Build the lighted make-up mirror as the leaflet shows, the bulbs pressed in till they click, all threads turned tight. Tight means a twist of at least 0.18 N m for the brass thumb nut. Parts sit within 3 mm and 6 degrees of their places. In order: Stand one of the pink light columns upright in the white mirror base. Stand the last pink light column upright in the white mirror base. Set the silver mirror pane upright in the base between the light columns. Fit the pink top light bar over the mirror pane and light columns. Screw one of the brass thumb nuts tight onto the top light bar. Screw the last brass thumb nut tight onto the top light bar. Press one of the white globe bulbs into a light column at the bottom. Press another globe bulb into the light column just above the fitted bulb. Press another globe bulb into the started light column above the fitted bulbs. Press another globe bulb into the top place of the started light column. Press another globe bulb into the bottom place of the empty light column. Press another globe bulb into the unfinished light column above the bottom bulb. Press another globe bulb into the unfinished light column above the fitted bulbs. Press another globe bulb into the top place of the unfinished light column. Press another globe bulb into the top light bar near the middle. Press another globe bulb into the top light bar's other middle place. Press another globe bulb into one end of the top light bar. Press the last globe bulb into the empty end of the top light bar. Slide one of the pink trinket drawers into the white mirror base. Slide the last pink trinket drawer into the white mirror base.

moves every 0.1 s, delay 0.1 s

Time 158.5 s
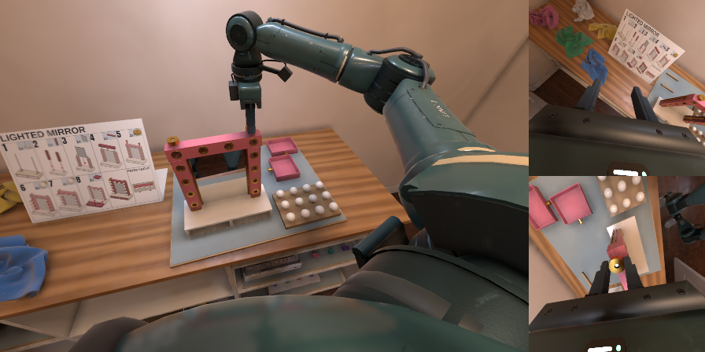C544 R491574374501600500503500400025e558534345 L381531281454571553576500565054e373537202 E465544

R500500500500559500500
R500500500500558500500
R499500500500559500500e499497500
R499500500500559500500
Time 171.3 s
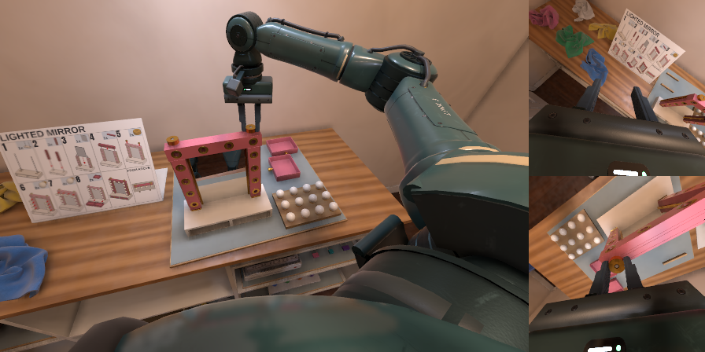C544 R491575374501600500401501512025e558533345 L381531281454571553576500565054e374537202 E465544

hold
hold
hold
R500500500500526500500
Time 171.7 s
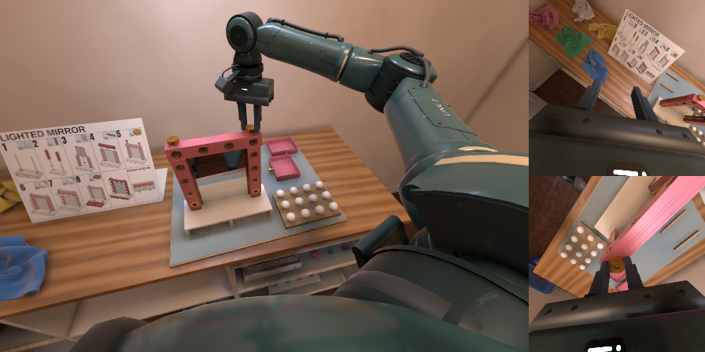C544 R491575374501600500405501532026e558533345 L381531281454571553576500565054e374537202 E465544

R500500500500546500500e500498500
R500500500500534500500
R500500500500513500500
hold
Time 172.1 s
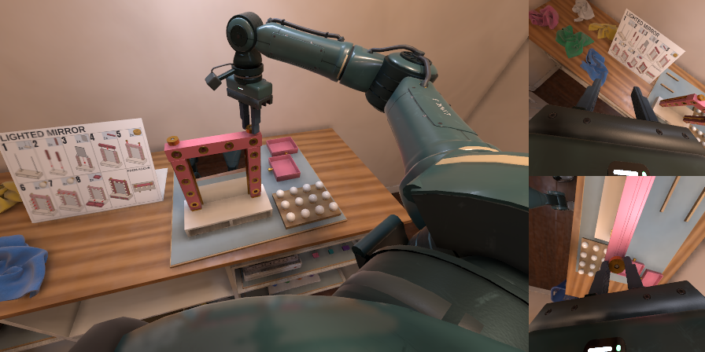C544 R491575374501600500427501568026e558533345 L381531281454571553576500565054e374537202 E465544

R500500500500500500500
R500500500500503500500
R500500500500518500500
R500500500500531500500
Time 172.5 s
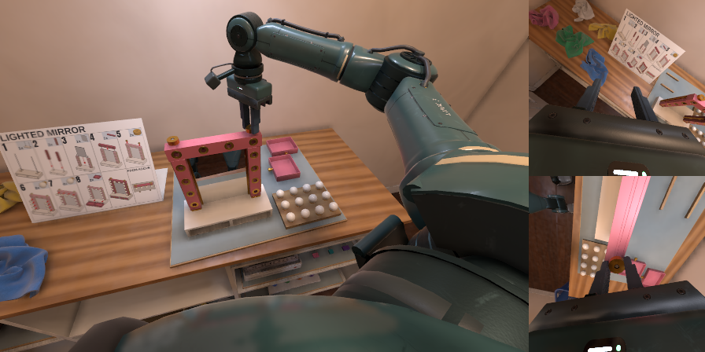C544 R491575374501600500433501574025e558533345 L381531281454571553576500565054e374537202 E465544

R500500500500525500500
hold
hold
hold
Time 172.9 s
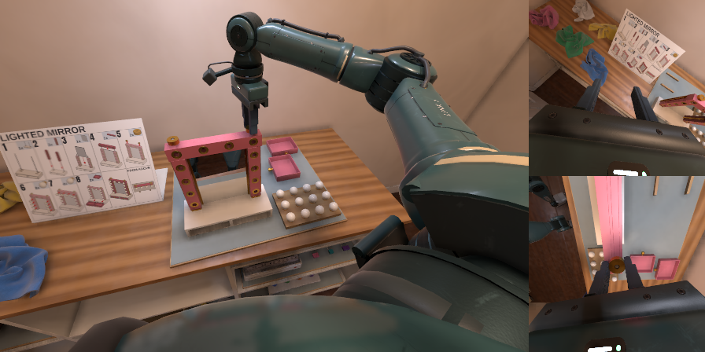C544 R491575374500600500454500589026e558533345 L381531281454571553576500565054e374537202 E465544

R500500500500502500514
hold
hold
hold
R500494500
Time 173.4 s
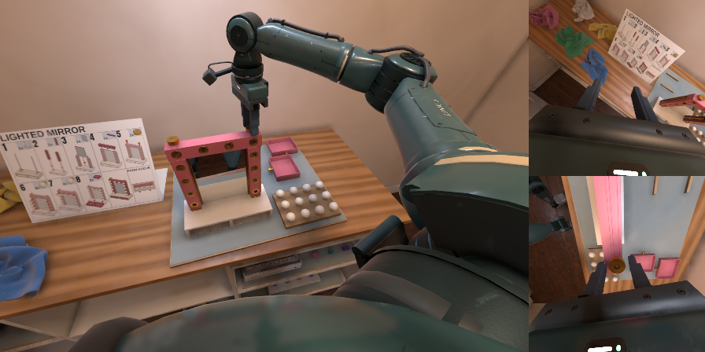C544 R491575374500600500455500589040e558533345 L381531281454571553576500565054e374537202 E465544

R500484500
R500476500
R500474500e497486499
R500480500
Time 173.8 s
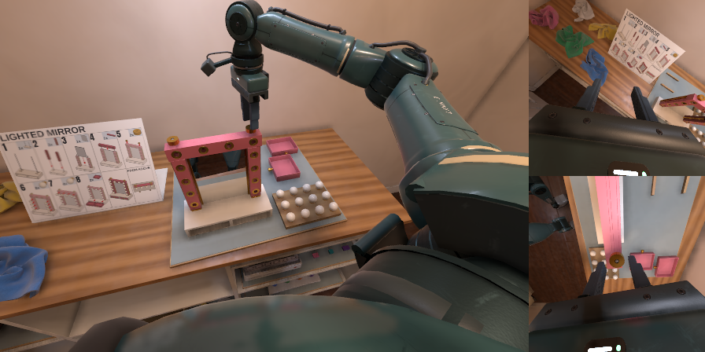C544 R491569374500600500456500590040e558531345 L381531281454571553576500565054e374537202 E465544

R500491500
hold
hold
R500500500
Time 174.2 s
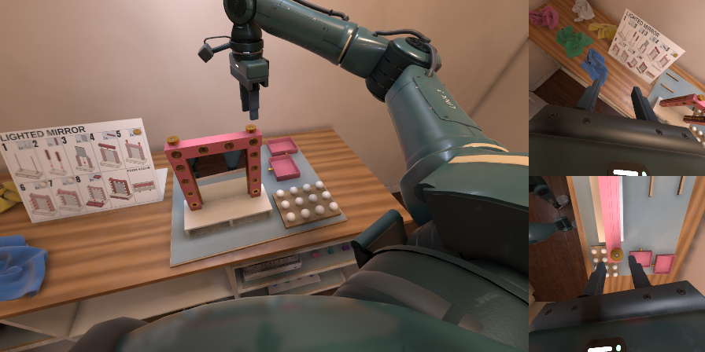C544 R491563374500600500455500590040e557528344 L381531281454571553576500565054e374537202 E465544

hold
R500500500500499500500
R500500499500497500500
R499499498500495500500
R499499498500493501500
R498498497500490501500
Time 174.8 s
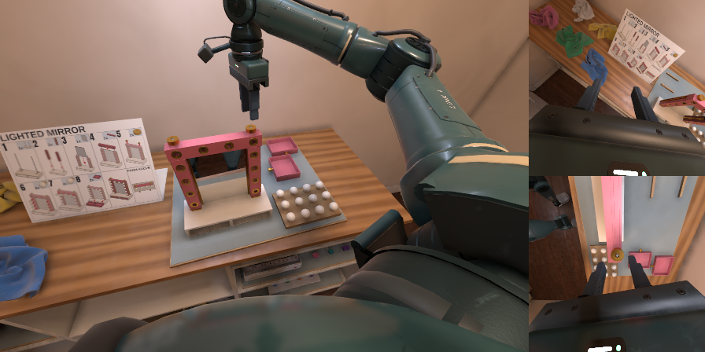C544 R491563374500600500452500588040e557528344 L381531281454571553576500565054e374537202 E465544

R498498496500487501500
R498498495500484500500
R498498494500482500500e502497499
R497497493500479501500e502496499
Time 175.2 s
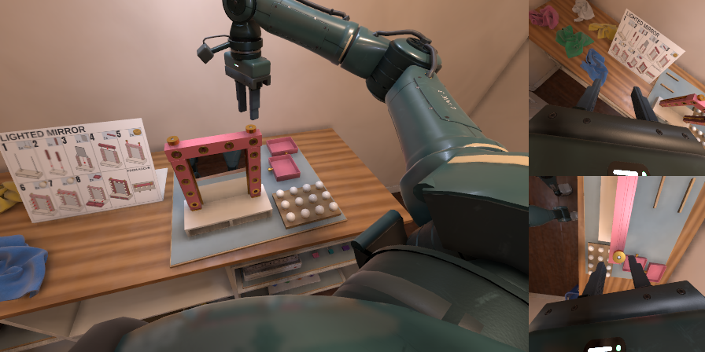C544 R490562372499600500436500577040e557528344 L381531281454571553576500565054e374537202 E465544

R497496493500477502500e502495499
R497496493500475501500
R497496491500473501500
R496496490500471501500e502498499
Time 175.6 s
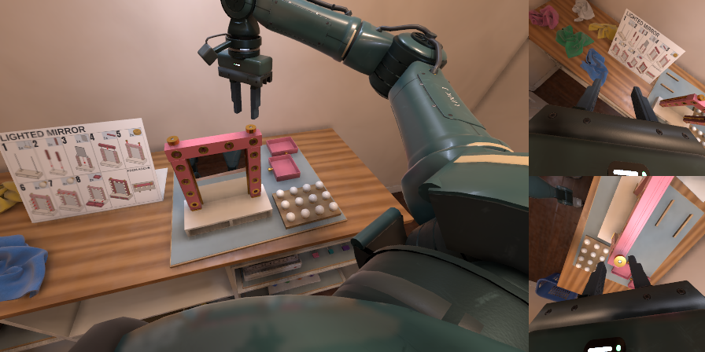C544 R489561369498600499414499550040e558526344 L381531281454571553576500565054e374537202 E465544

R496496490501469502500e502496499
R496496489501467502500e502496499
R497496488501466501500e502497499
R498496488501464501500e502497499
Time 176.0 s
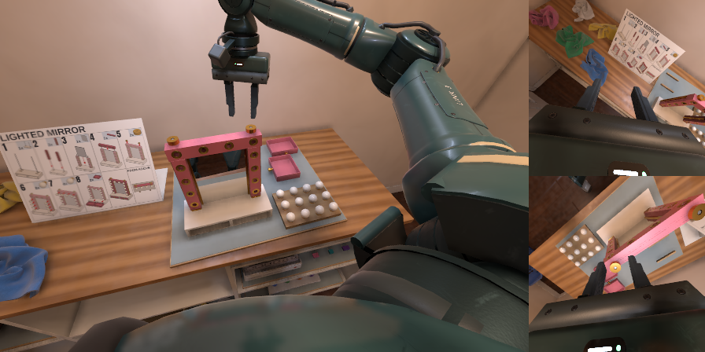C544 R487559364496600499400496505040e558525344 L381531281454571553576500565054e374537202 E465544

R498496488501463502500e502497499
R497495487501462502500e502497499
R497495487501461502500e501496499
R498496486501460502500e502496499
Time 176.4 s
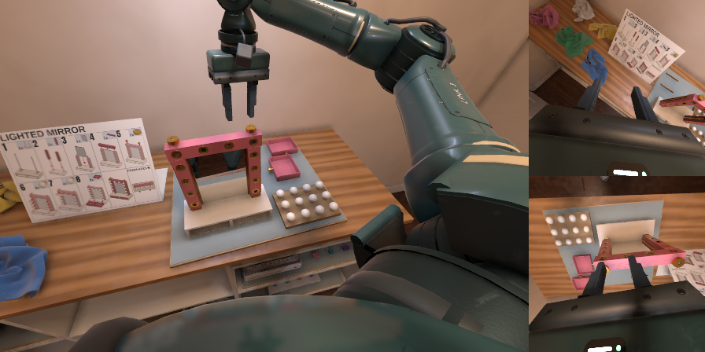C544 R486557359495600498413494451040e559524343 L381531281454571553576500565054e374537202 E465544

R499497486502460502500e502497499
R499496486502460503500e502497499
R499496486502459502500e501497499
R499496485502459502500e501496499
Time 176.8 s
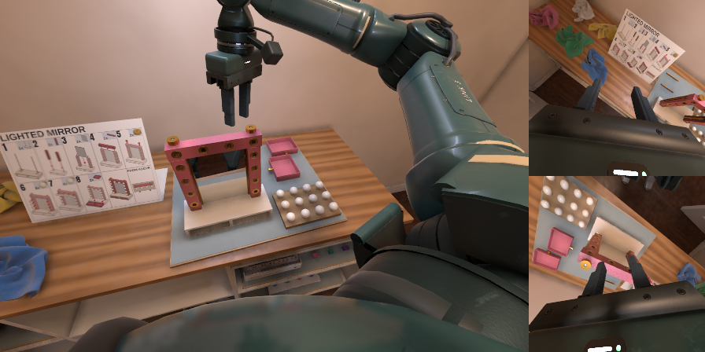C544 R485556353493600496456493410040e560522343 L381531281454571553576500565054e374537202 E465544

R499497485501460502500e502497499
R500497486502461503500e501497499
R501498486502461503500e503496498
R501498486502462502500e503495498
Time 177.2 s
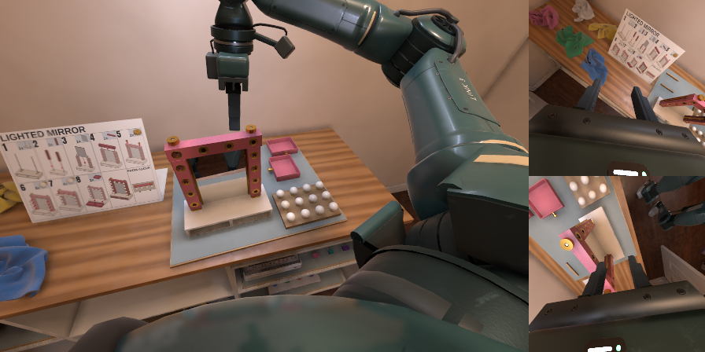C544 R485554346492600494516496401040e561521342 L381531281454571553576500565054e374537202 E465544

R501498486502463502500e501497499
R501498487502464502500e502497499
R501498488501465502500e502497499
R501498488501467503500e502498499
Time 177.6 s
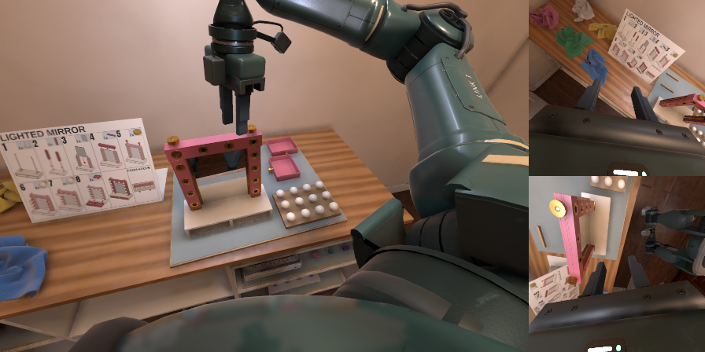C544 R485553340493600493567500426040e562519342 L381531281454571553576500565054e374537202 E465544

R502499488501468503500e502498499
R502499489501470502500e502498499
R502499490501472502500e501498499
R502499491501475502500e501498499
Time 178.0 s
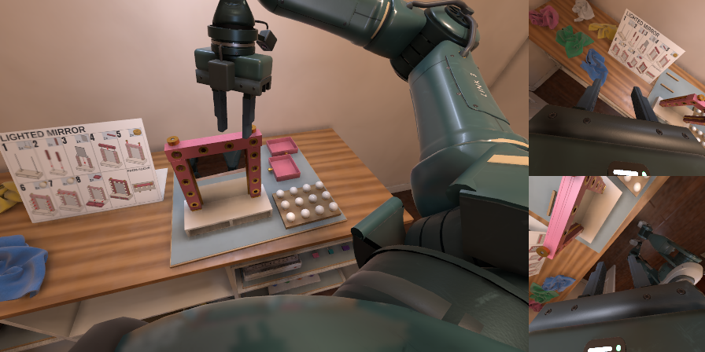C544 R486552335493599491594504466040e562518341 L381531281454571553576500565054e374537202 E465544

R502499492501477502500e501498499
R502500493501479502500e501498499
R502500494501481501500e501497499
R501500494501484501500
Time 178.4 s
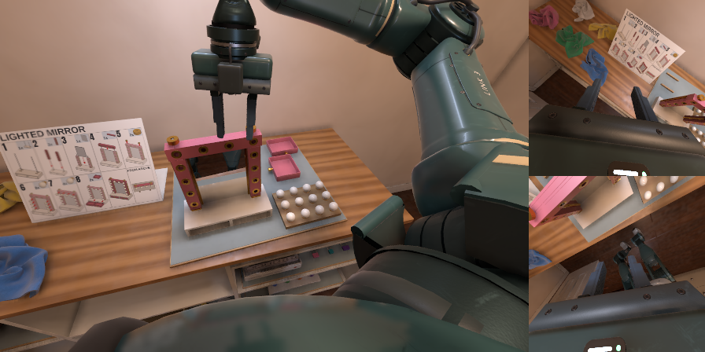C544 R487552331493599490600507501040e563517341 L381531281454571553576500565054e374537202 E465544

R501500494500487501500
R501500496500489501500
R501500497500492501500
R501499498500495501500e501498499
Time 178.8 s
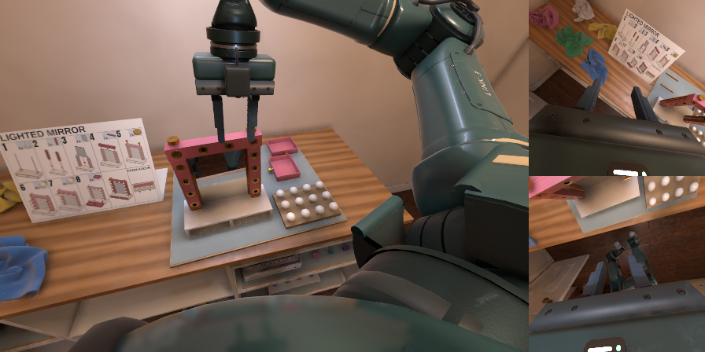C544 R488552329494599489597508523040e563517341 L381531281454571553576500565054e374537202 E465544

R500499499500497500500
R500500500
hold
hold
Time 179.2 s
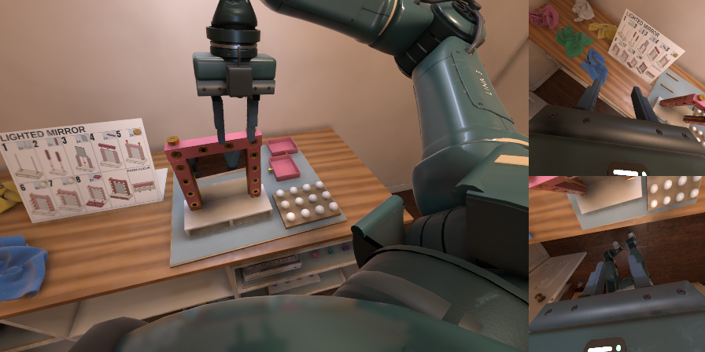C544 R488552329494599489596508528040e563517341 L381531281454571553576500565054e374537202 E465544

hold
B500498500
B500493500
B499487500
B499481500
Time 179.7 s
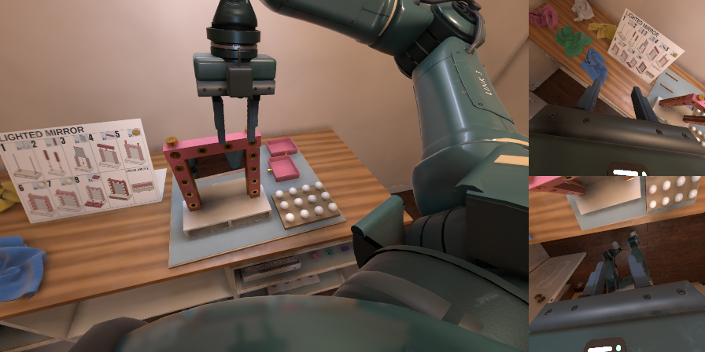C544 R488552329495599489596508528040e563517341 L381531281454571553576500565054e373537202 E465544

B499476500
B498471500
B498468500
B498466500
